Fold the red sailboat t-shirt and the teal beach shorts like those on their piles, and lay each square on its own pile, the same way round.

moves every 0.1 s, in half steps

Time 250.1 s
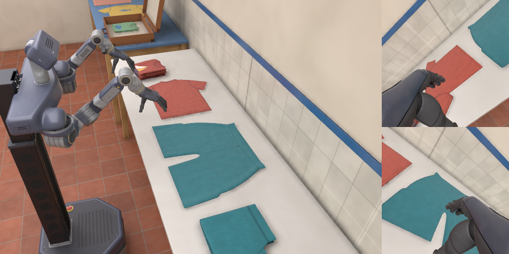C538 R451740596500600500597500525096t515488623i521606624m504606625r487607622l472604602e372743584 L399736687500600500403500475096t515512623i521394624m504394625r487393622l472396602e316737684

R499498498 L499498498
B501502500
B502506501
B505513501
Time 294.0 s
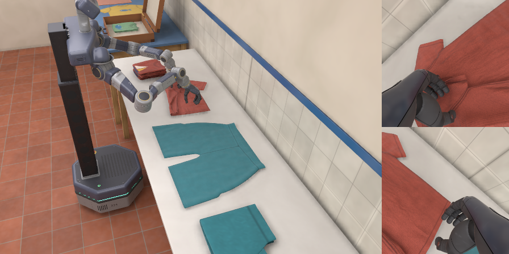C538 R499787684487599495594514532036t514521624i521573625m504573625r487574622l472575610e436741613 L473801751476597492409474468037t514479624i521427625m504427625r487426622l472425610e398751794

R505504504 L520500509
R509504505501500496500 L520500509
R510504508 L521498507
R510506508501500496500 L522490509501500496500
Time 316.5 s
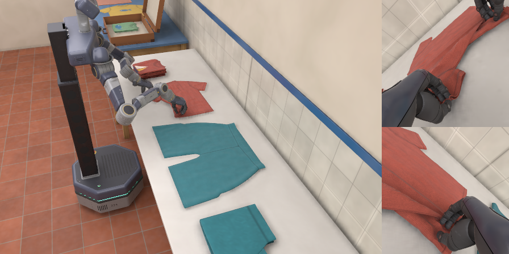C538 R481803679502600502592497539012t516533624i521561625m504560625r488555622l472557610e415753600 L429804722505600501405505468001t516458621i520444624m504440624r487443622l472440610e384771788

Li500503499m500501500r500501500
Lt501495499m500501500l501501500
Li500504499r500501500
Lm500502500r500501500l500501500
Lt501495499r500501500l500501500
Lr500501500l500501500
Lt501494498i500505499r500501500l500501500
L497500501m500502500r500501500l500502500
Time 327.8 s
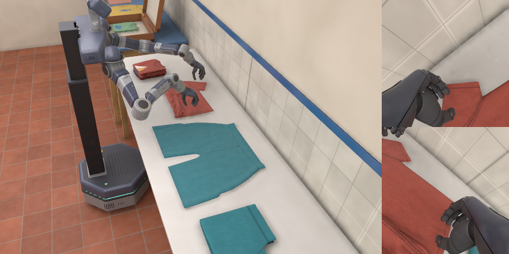C538 R497791685502600501594498535029t515525624i521569625m504569625r487569622l473571610e432748605 L511791765495600498406494468028t515475624i521431625m504431626r487431622l472429610e416746791

hold
hold
hold
hold
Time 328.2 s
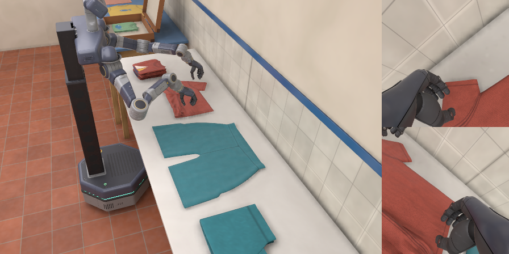C538 R495791684502600501594497535029t515525624i521569625m504569625r487569622l473571610e431748605 L509790764495600498406495468028t515475624i521431625m504431626r487431622l472429610e415746791

hold
hold
hold
hold
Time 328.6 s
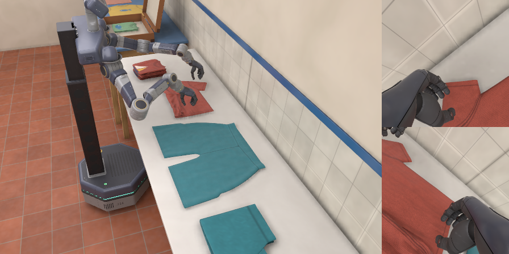C538 R495790684503600501594497535029t515525624i521569625m504569625r487569622l473571610e432748605 L509790764495600498405495468028t515475624i521431625m504431626r487431622l472429610e416746791

R509500503 L501502503
R521500507 L507504504
R527498507499502502500 L509504505501500498500
R529498508 L507506504
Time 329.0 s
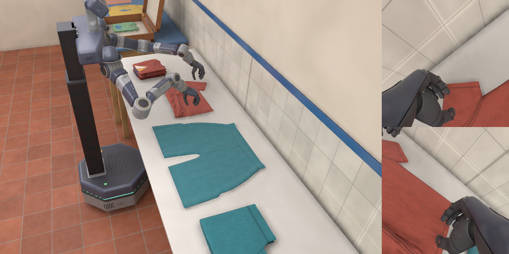C538 R499791685502600501594498535029t515525624i521569625m504569625r487569622l473571610e434747607 L511791765496600499405496468028t515475624i521431625m504431626r487431622l472429610e416746790

R531500508 L506508506501500498500
R535500509 L510506508
R537500510500502500500 L511506506501500498500
R537502510497502501500e530486523 L510508508
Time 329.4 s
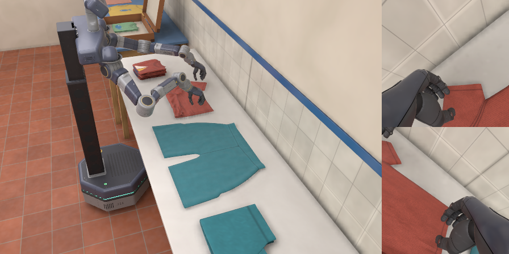C538 R508791687501600501594499534029t515525624i521569625m504569625r487569622l473571610e439747611 L514793766497600499405497468028t515475624i521431625m504431626r487431622l472429610e417745789

R537502510497502501500 L512510508501500498500
R537502510 L512508508501500496500
R535504509500502500500 L510508508
R533506509 L510508508
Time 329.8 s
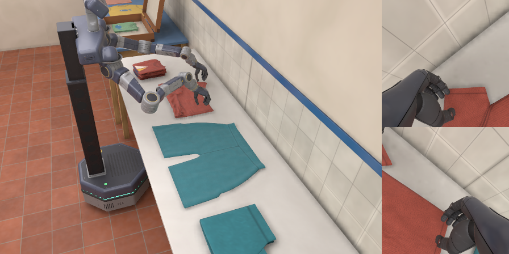C538 R516792689500600500594500533029t515525624i521569625m504569625r487569622l473571610e445744616 L517795768498600500405498468028t515475624i521431625m504431626r487431622l472429610e418745787

R533510509 L511506506501500498500
R531514508 L510508508
R527516509 L508508507501500498500
R523518508e514498521 L506506506
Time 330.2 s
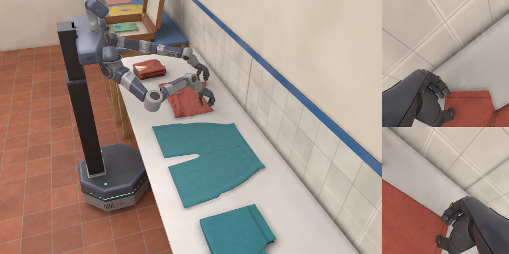C538 R524796691500600500595500533029t515525624i521569625m504569625r487569622l473571610e448745621 L520798769499600500405499468028t515475624i521431625m504431626r487431622l472429610e419745785

R519518506 L507504504499500497500
R516514503 L505502504
R508508503 L501502503501500498500
hold
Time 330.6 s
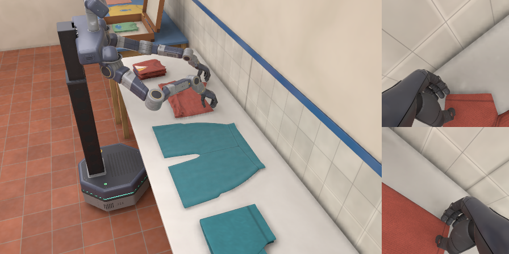C538 R527799691500600500595500532029t515525624i521569625m504569625r487569622l473571610e450745624 L522798770500600500405500468028t515475624i521431625m504431626r487431622l472429610e420744783

R497498501
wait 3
L496498501
hold
hold
R497502501 L497502501
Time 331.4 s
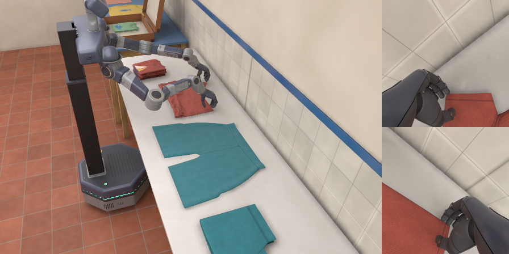C538 R527799691500600500595500532029t515525624i521569625m504569625r487569622l473571610e450745624 L521798770500600500405500468028t515475624i521431625m504431626r487431622l472429610e420744783

R499506502 L497508501
R499512502 L497512501
R499514502 L497514503
R499512502 L499514504
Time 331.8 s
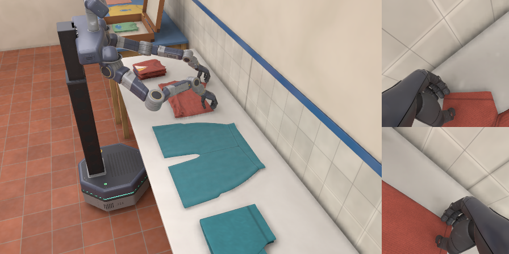C538 R527802692500600500595500532029t515525624i521569625m504569625r487569622l473571610e449746624 L522802770500600500405500468028t515475624i521431625m504431626r487431622l472429610e420745783

R501512503 L499512502
R499512502 L497510501
R499508502 L498510499
R498504499
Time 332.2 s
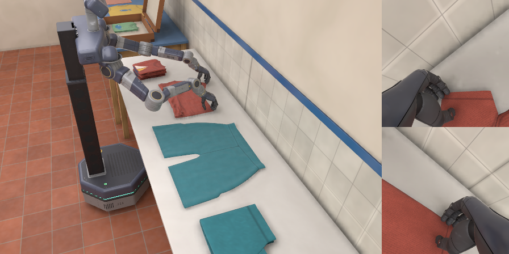C538 R528804692500600500595500533029t515524624i521569625m504569625r487569622l473571610e449747625 L522804770501600500405501468028t515475624i521432625m504431626r487431622l472429610e420746781

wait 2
Lt500501500
Rt501503500i500499500m500499500r500495500l500494500 Lt500497500i500501500m500501500r500506500l501505500
Rt501509498i500497499m500498499 L496504501t501492498i500504499m500503499
Rt501514497i500494499m500496499 Lt501486497i500506499m501504499
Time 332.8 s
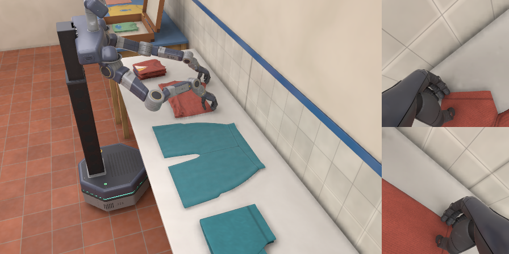C538 R528804692500600500595500533026t515527624i521568625m504568625r487565622l473567610e449747626 L522804770501600500405501468025t515472624i521433625m504433625r487435622l473433610e420746781

Rt501513497i500494499r500498500 Lt501487497i500506499m501504499r500502500l500502500
Rm500497500r500498500l500499500 Lt501493498r500502500l500502500
Rt500502500r500497500l500498500 Lt500500501i500501500r500503500l500503500
R494502498t500502500i500498500m500498500r500497500l500497500 L493502502t500502501m500501500
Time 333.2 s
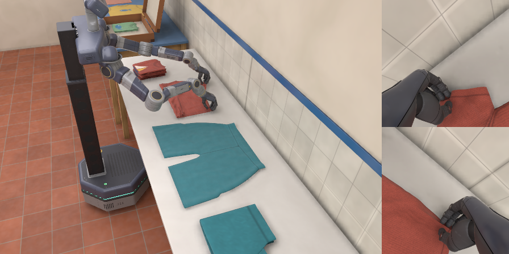C538 R528804692500600500595500533009t516539621i521562624m504564624r487563622l473565610e449748625 L522804770501600500405501468009t516461621i521438624m505436624r487438622l473436610e420746781

Rt500500501 Lt500503501r500502500l500502500
R494502498t500503499i500497500m500498500r500498500l500498500 L493502502t500497499i500502500m500502500r500502500l500502500
Rt500503499i500497499m500498500r500498500l500498500 Lt500495499i500504500m500503500
R494502500t500504499i500496499m500497500r500498500l500498500 L494502500t500494498i500504499
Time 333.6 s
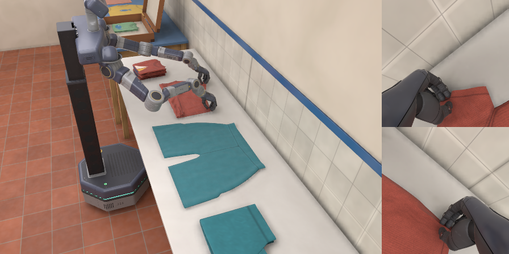C538 R528804692500600500595500533004t516541621i521559624m505561624r487560622l473562610e449748625 L522804770501600500405501468006t516461622i521440624m505438624r487441622l473439610e420746782

Rt500504499r500498500 L494502500t501495499i500504500m500503500r500501500l500501500
R494500498 L494502500t500496499i500503499r500502500l500502500
Ri499497500m500499500r500499500l500499500 L494500500m500502500
Rt500503499m500498500r500499500l500498500 L494502500t500496499i500503499m500502499r500502500l500502500
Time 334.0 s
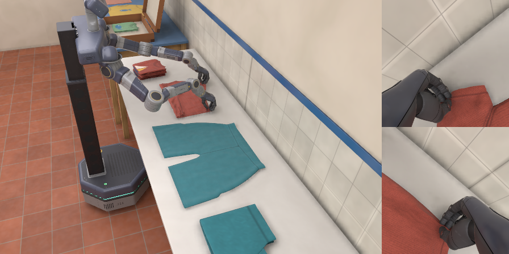C538 R527804692500600500595500533001t516542621i521558624m505559624r487558622l473560610e449748625 L521804770500600500405500468000t516457621i521443624m505441624r487442622l473440610e419746782

Rt500504499r500499500
Ri500496499r500498500 Lr500501500l500501500
Rt501505499m500498500l500499500 Lr500501500l500501500
R496502499 L496500501m500501500
Rr500499500l500499500 L494500500i499504499
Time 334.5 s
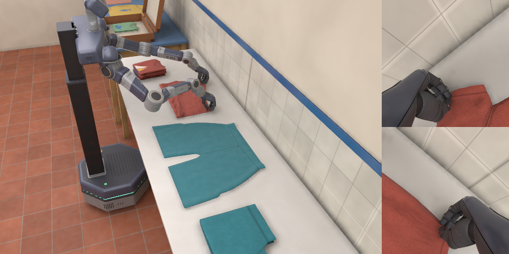C538 R527804692500600500595500533000t516542622i521558624m504558624r487556622l472558610e449748625 L521804770500600500405500468000t516457621i521442624m505442624r487444622l472442610e419747782

R494502500t500506498i500495499m500498500r500499500l500498500
L496502501m500501500r500501500l500501500
Ri500494498m500497499r500499500 Lt501496499i500504499
R496502499t500507498r500498500 Lm500502500
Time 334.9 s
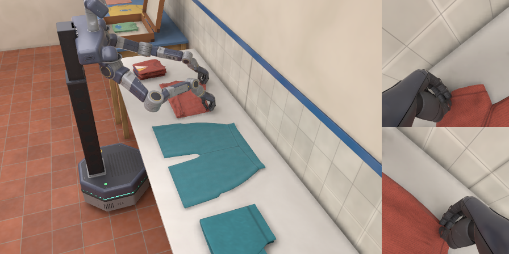C538 R527804692500600500595500533000t516542622i521557625m504557625r487554622l472556610e449748624 L521804770501600500405501468000t516457621i521443624m505443624r487445622l472443610e419747783

Rl500499500 L496502501
R496502499r500499500 L494502500t501495499i500505499r500501500l500501500
Rm500497499
R496502499 Lt501494498m500502499
Ri499493498 Li500506498m500503499r500501500l500501500
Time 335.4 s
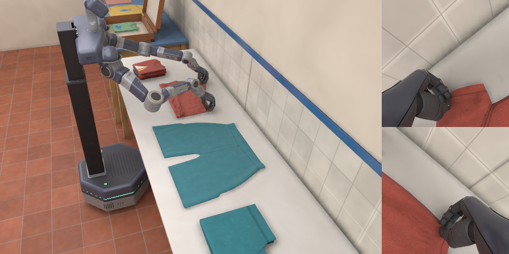C538 R526804691500600500595500533000t516543622i521558625m504557625r487553622l472555610e448748624 L520804770501600500405501468000t516456622i521443625m505444624r487446622l472444610e419747783

hold
Lr500501500
Rt501508497i500493498
Rm500497499r500499500
Rl500499500
hold
R496502499m500497499 L496500501
R494498498501500498500 L492492499500500500500
R492492497 L490484499501500498500
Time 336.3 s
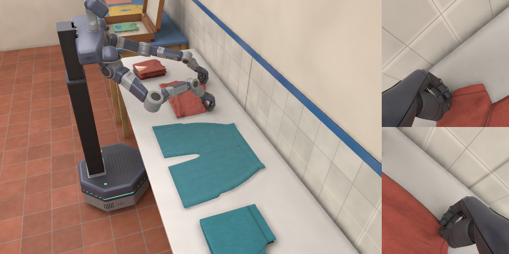C538 R526804691501600500595499533000t516542622i521557625m504556625r487552622l472554610e448748624 L520803770500600500405500468000t516457622i521443625m505445624r487447622l472445610e418747784

R492486497501500496500 L489474496502500494500
R492482499502500494500 L489470496502500494500
R492482499502500494500m500497499e499494491 L488470498502500494500e496494518
R492482497502500494500 L488472498502500494500
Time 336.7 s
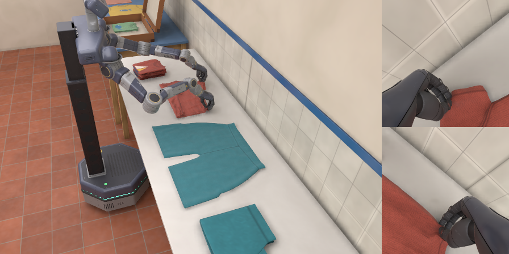C538 R525801691504600501594496533000t516542622i521557625m504556625r487552622l472554610e447748621 L518799769504600501405504468000t516457622i521443625m505445624r487447622l472445610e416748788

R494484500 L489476496501500496500
R494490500501500498500 L492482497
R496494499 L494490500
L496494501
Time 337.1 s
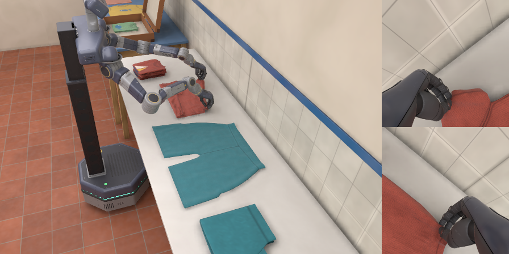C538 R524799691506600502594493533000t516542622i521557625m504556625r487552622l472554610e446748620 L517794769506600502406507468000t516457622i521443625m505445624r487447622l472445610e415747790

R497498501
hold
L498498499501500498500
hold
L497500501
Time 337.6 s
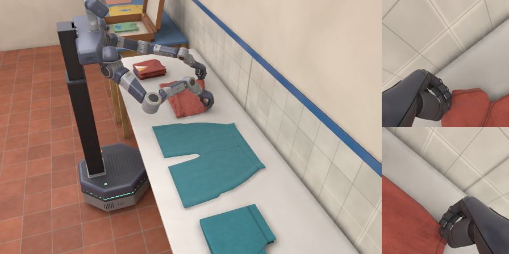C538 R524799691506600502594494533000t516542622i521557625m504556625r487552622l472554610e446748620 L517794768507600503406507468000t516457622i521443625m505445624r487447622l472445610e415747790

hold
hold
hold
R494494498501500496500 L492490499
R492490499502500494500 L486480497501500496500
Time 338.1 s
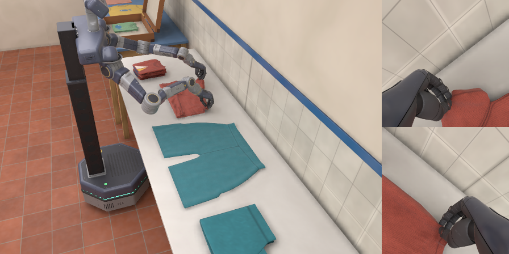C538 R524798690508600503594492533000t516542622i521557625m504556625r487552622l472554610e445748619 L516793768507600503406508468000t516457622i521443625m505445624r487447622l472445610e415747791

R490486499503500492500 L483476494
R490486499503500492500 L481476494501500496500
R490488499503500492500 L479474493502500494500
R488488498503500492500 L477476494502500494500
